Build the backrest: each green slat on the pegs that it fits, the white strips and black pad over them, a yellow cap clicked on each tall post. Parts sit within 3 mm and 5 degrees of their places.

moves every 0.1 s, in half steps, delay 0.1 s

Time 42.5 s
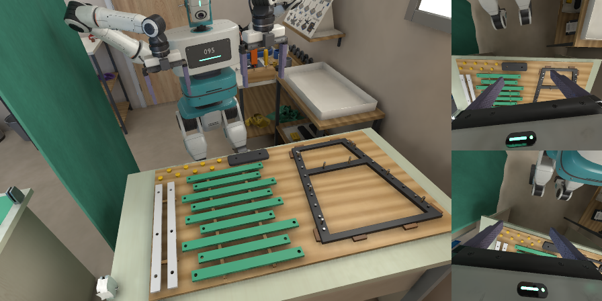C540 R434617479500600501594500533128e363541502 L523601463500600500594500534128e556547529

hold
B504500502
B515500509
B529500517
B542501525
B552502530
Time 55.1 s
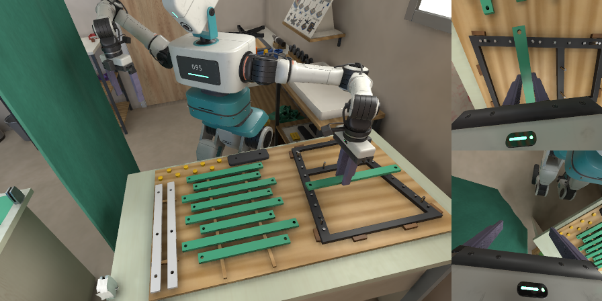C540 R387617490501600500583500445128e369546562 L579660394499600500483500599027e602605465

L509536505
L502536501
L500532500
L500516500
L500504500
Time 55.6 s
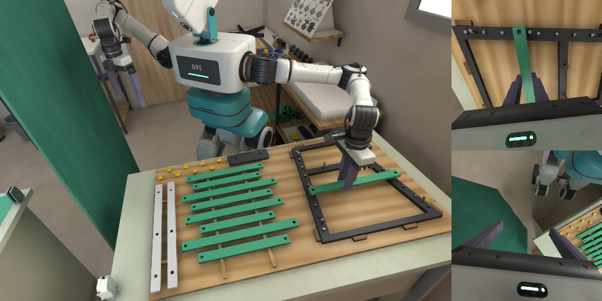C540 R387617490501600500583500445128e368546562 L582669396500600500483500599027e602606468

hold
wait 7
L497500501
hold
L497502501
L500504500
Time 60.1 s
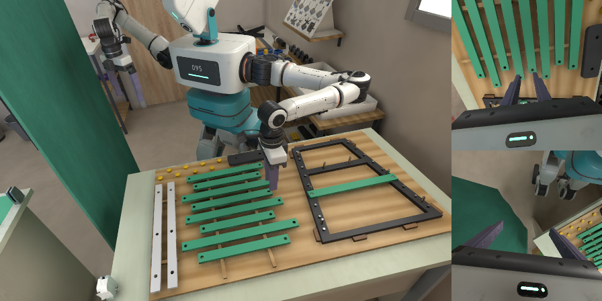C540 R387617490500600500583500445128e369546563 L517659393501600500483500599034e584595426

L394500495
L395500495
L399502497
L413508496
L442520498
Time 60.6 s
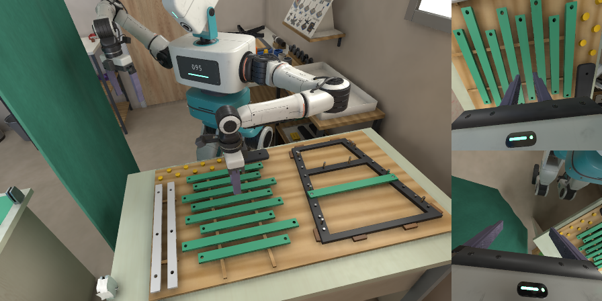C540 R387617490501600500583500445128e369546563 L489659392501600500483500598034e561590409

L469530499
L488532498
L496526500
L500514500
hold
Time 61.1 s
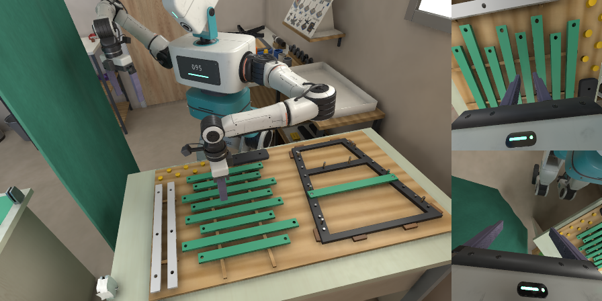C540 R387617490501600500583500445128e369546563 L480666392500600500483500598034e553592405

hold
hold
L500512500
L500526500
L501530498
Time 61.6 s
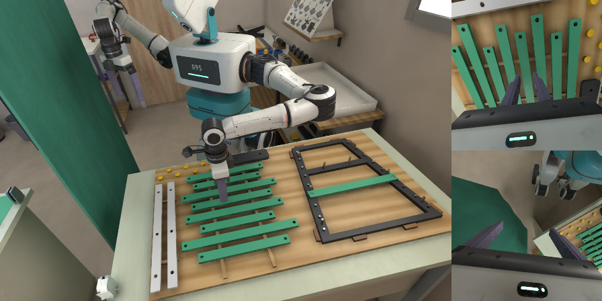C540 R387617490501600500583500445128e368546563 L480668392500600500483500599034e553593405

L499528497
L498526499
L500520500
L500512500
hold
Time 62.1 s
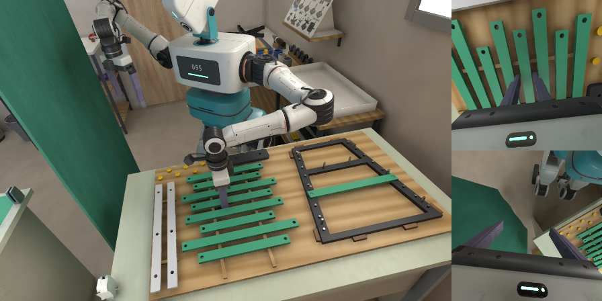C540 R387617490501600500583500445128e368546563 L480675392500600500483500599034e553595405

hold
L500498500500502500466
hold
hold
hold
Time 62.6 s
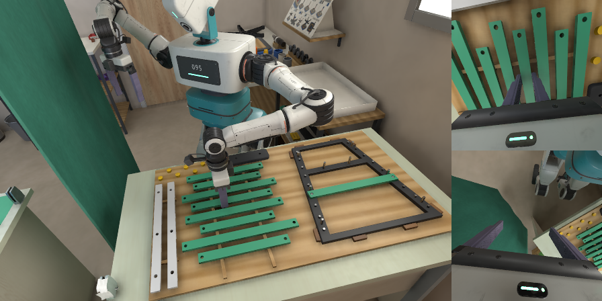C540 R387617490501600500583500445128e368546563 L480675392500600500484500599027e553596404

hold
hold
L500476500
L504450502
L516428504e522468510
L536422508
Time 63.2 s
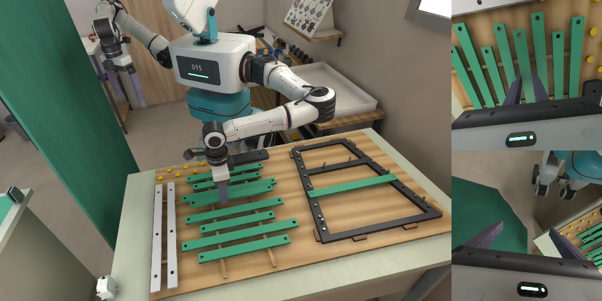C540 R387617490501600500583500445128e368546563 L480668392500600500484500599027e554594405

L566448517
L591480525
L604496527
L604500527
L606500528
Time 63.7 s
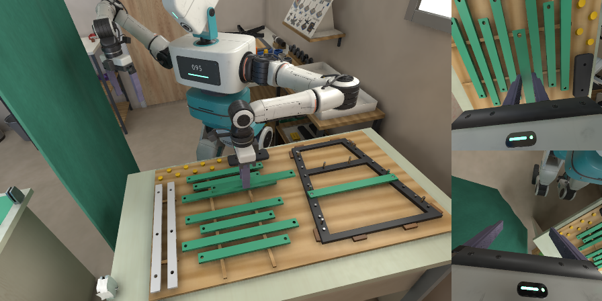C540 R387617490501600500583500445128e369546563 L502658397499600499484500599027e572592415

L606500528
L604500527
L604500527
L604500527
L604502527e546524607
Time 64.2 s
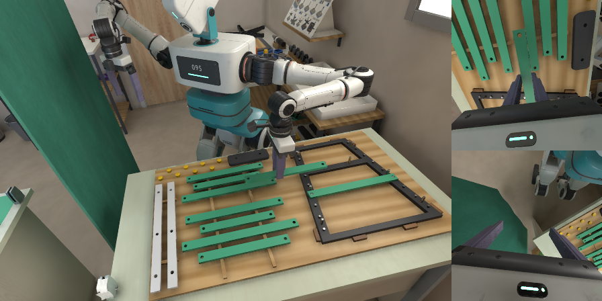C540 R387617490501600500583500445128e369546563 L531658405499600500484500599027e594598440

L606500528e535528608
L604500527e523528604
L604500527e514508599
L604500527e509490596
L604500527e503490591
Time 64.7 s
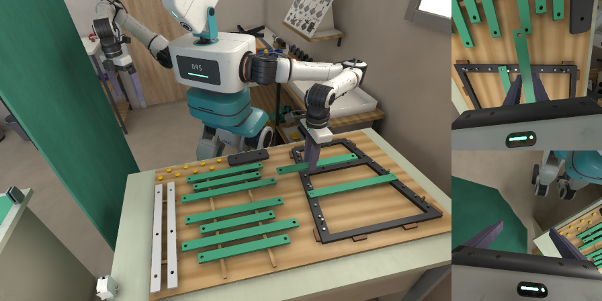C540 R387617490501600500583500445128e368546563 L559659413499600500484500599027e603604470

L599502524e499476577
L576512519e497474555
L550520513e496492537
L527530505
L511538501
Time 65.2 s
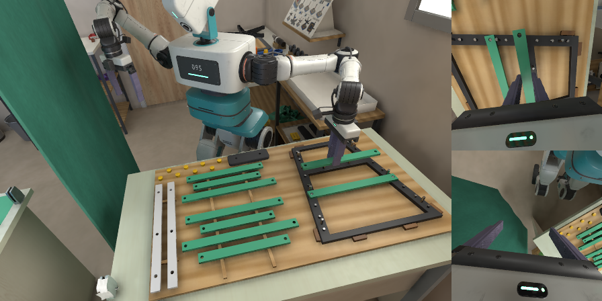C540 R387617490501600500583500445128e369546563 L580662418500600500484500599027e602600489

L504538502
L502532501
L500518500
hold
hold
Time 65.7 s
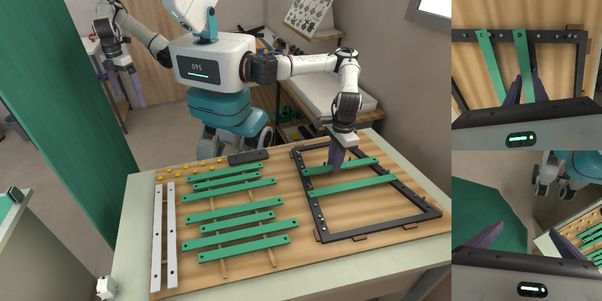C540 R387617490501600500583500445128e368546563 L580670418500600500484500599027e602600490

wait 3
L498500499
L500502500
L500506500
L500510500
L500512500
L500510500
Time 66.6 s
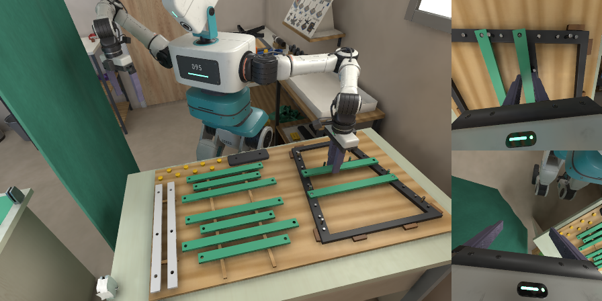C540 R387617490501600500583500445128e368546563 L580671418500600500483500599027e602600490

L500510500e499508497
L498510499
L498508499
hold
hold
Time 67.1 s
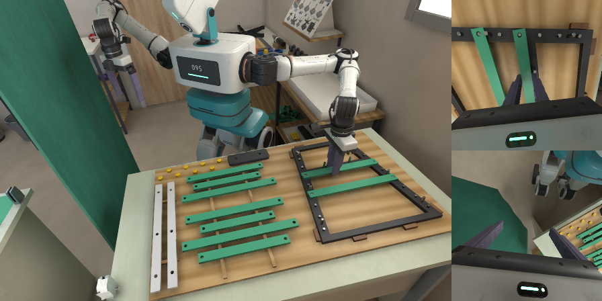C540 R387617490501600500583500445128e369546563 L580673418502600500483500599027e602601489

L500500500500500500500
hold
hold
hold
L500500500500500500510
L500500500500500500507
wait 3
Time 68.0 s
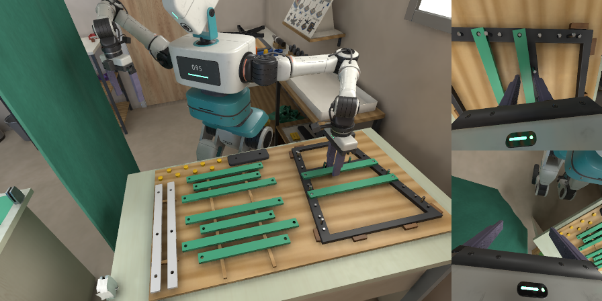C540 R387617490501600500583500445128e369546563 L580673418502600500483500599037e602601489

L500482500499500502500
L498460499500500504500
L482440495
L462430486e505496473
L435448478e506500447
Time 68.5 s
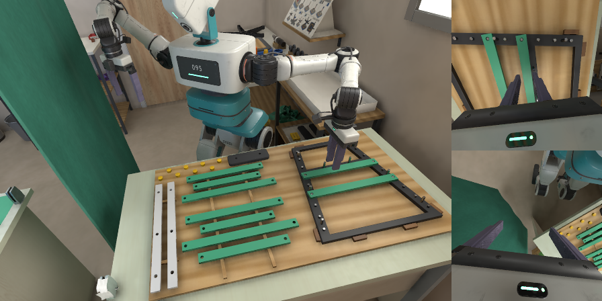C540 R387617490501600500583500445128e369546563 L578663417500600500483500599034e602599489

L412480470e505496423
L399498468e501492407
L395500468e494492401
L394500472e486496399
L395500475
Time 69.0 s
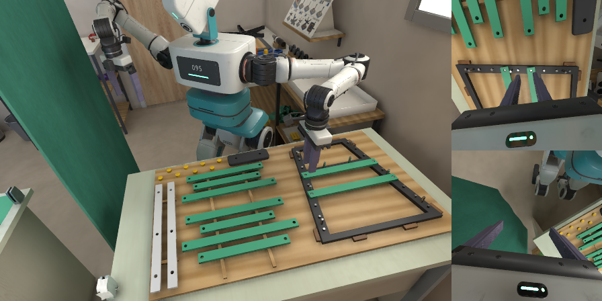C540 R387617490501600500583500445128e369546563 L553659409500600500483500599034e603598468

L394500481
L394500486
L393500492
L393500501
L392500510
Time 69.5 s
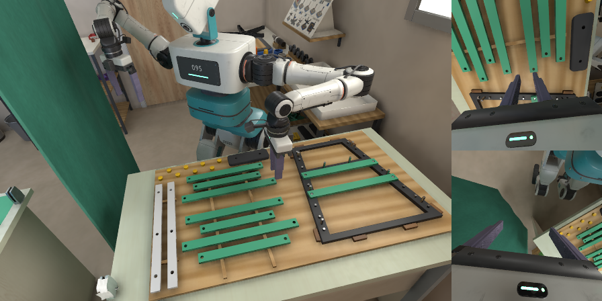C540 R387617490500600500583500445128e369546563 L523659405501600500483500599034e593596439

L395500518
L397500526e423494424
Re498498499 L399500534e417490427
L402500542e410492435
L405500549e404492443
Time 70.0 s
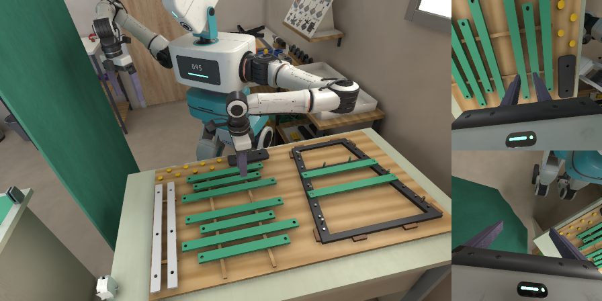C540 R387617490500600501583500445128e368546562 L495659412501600500483500599034e572595415

L410500553e401494451
L416502554
L437512545
L460524528
L482532513
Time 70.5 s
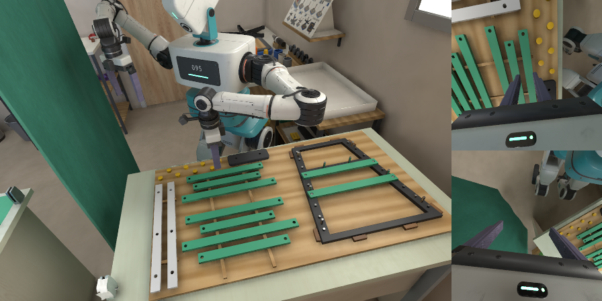C540 R387617490501600500583500445128e369546563 L474660425501600500483500599034e546594402

L493534505
L497522501
L500508500
hold
hold
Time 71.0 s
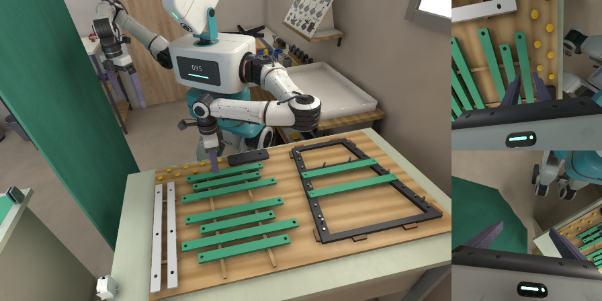C540 R387617490501600500583500445128e369546563 L472666426500600500483500599034e543597402

L499514497
L499526497
L499530497
L499528497
L499526497
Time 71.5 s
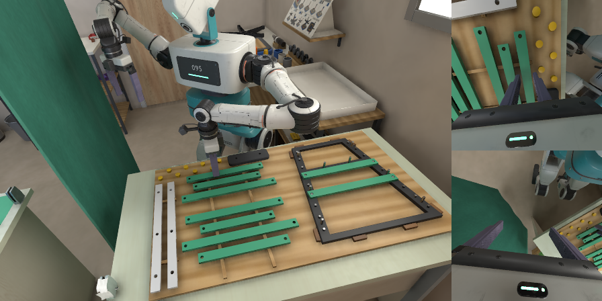C540 R387617490501600500583500445128e369546563 L472671426500600500483500599034e543599402

L500520500
L500512500
hold
hold
L500500500500500500466
hold
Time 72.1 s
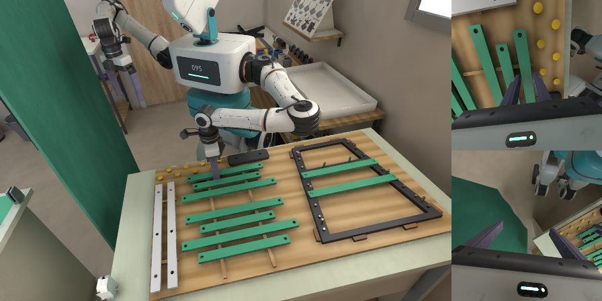C540 R387617490501600500583500445128e369546563 L472675425500600500483500599034e543602402

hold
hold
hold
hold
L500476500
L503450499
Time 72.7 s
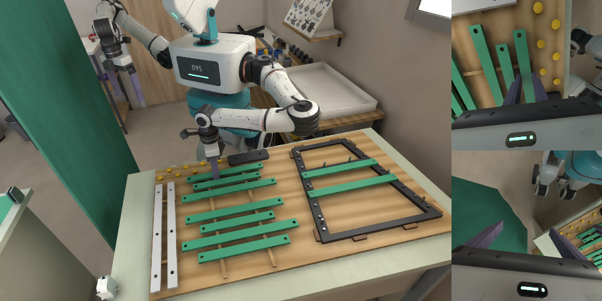C540 R387617490501600500583500445128e369546563 L472675425500600500483500599027e543602402

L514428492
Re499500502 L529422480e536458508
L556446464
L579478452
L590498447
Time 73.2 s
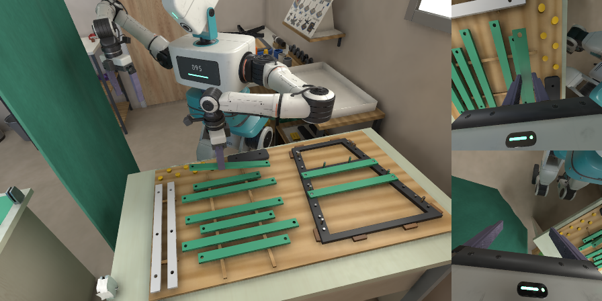C540 R387617490501600500583500445128e368546563 L481659420499600500483500599028e552594404

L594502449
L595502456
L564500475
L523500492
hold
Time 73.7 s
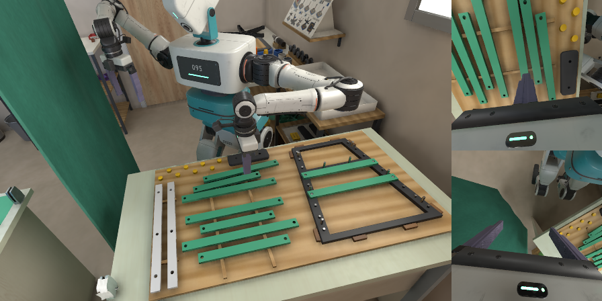C540 R388617490501600500583500445128e368546563 L502658409499600501483499599000e576595419

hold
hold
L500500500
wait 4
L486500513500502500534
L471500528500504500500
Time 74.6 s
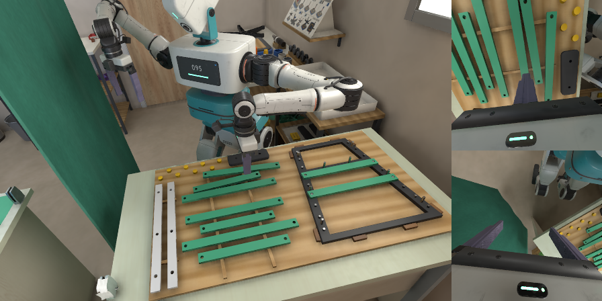C540 R387617490501600500583500445128e368546563 L501659409500600500483500599000e576595418

L453500545500506500500
L441500559500508500500
L440504561500508500500
L445508554500508500500
L458516539
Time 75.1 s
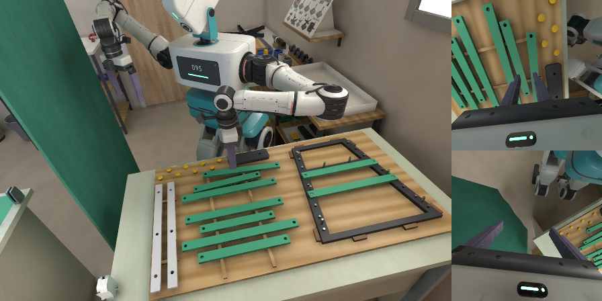C540 R387617490501600500583500445128e369546563 L487659423500600500490500599034e563596409

L476524523
L490528510e491508495
L496526503e503504499
L500516500
L500506500
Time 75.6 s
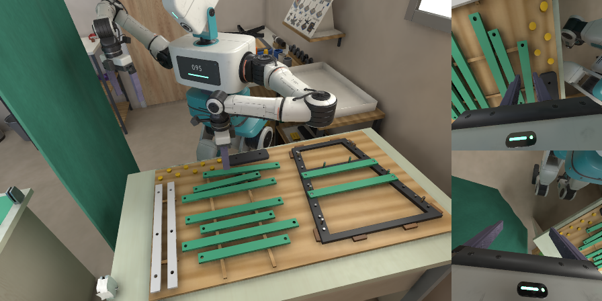C540 R387617490501600500583500445128e368546563 L483665427500600500491500600034e554597405

hold
hold
L500500500500502500500
hold
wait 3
L500514500
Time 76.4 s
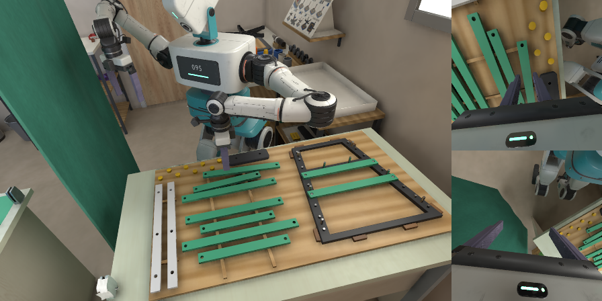C540 R387617490501600500583500445128e368546563 L483666428500600500492500600034e554598405

L500530500501500498500
L501534498
L500532500
L500528500
L500524500
